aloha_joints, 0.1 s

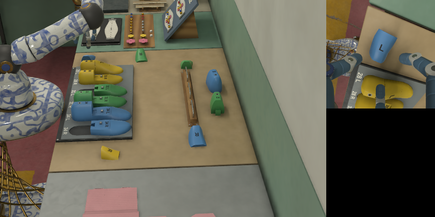R joints -13 71 89 97 109 -87 -61, 283 429 104, 0 1 -100, 99 -16 -1, 70, tips 0 -43 147, 38 22 147, -38 21 147. Torso joints 488. Base. Camera 586 -1558 1078, 1 83 -56, 100 -3 -2
[-0.236, 1.233, 1.559, 1.687, 1.906, -1.511, -1.068, 0.50, 0.000, -0.043, 0.147, 0.038, 0.022, 0.147, -0.038, 0.021, 0.147, 0.488, 0.000, 0.000, 0.000]

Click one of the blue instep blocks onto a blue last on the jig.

[-0.273, 1.305, 1.560, 1.660, 1.831, -1.518, -1.421, 0.50, 0.000, -0.043, 0.147, 0.038, 0.021, 0.147, -0.038, 0.021, 0.147, 0.489, 0.000, 0.000, 0.000]
